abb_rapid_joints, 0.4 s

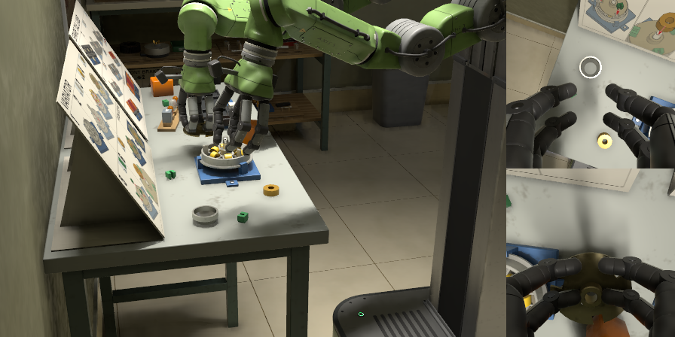R joints -21 25 37 38 139 117 -117, 609 4 57, 8 1 -100, 16 -99 0, 15, tips 18 -16 130, 18 15 131, -18 18 131, -18 -18 131. L joints 12 -13 73 57 137 120 -124, 571 309 142, 32 11 -94, 33 -95 0, 30, tips 18 23 147, 18 -23 147, -18 -24 147, -18 23 147. Torso joints 754. Base. Camera 748 1464 605, -17 -90 -40, -98 19 -1
T_ROB_R: MoveAbsJ [-21.4,25.1,37.3,37.6,139.5,117.4,-117.3], vmax, fine, tool0;
T_ROB_R: g_MoveTo 14.9;
T_ROB_R: Set_thumb [18.4,-15.7,130.5];
T_ROB_R: Set_index [18.4,15.2,130.6];
T_ROB_R: Set_middle [-18.4,18.2,131.1];
T_ROB_R: Set_ring [-18.4,-18.0,131.0];
T_ROB_L: MoveAbsJ [11.7,-12.7,73.0,56.6,137.1,119.6,-124.0], vmax, fine, tool0;
T_ROB_L: g_MoveTo 29.8;
T_ROB_L: Set_thumb [18.4,22.9,146.8];
T_ROB_L: Set_index [18.4,-22.9,146.6];
T_ROB_L: Set_middle [-18.4,-23.5,147.2];
T_ROB_L: Set_ring [-18.4,22.8,147.0];
Set_torso [754.3];
Set_base [0.0,0.0,0.0];

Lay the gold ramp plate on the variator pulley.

T_ROB_R: MoveAbsJ [-30.2,29.2,40.3,32.1,140.2,119.9,-141.0], vmax, fine, tool0;
T_ROB_R: Set_thumb [18.4,-15.9,131.0];
T_ROB_R: Set_index [18.4,15.3,130.9];
T_ROB_R: Set_middle [-18.4,7.2,125.1];
T_ROB_R: Set_ring [-18.4,-6.9,125.0];
T_ROB_L: g_MoveTo 30.0;
T_ROB_L: Set_thumb [18.4,23.4,146.8];
T_ROB_L: Set_index [18.4,-22.9,146.5];
T_ROB_L: Set_middle [-18.4,-22.9,146.9];
T_ROB_L: Set_ring [-18.4,22.9,147.0];
Set_base [0.0,0.1,0.0];
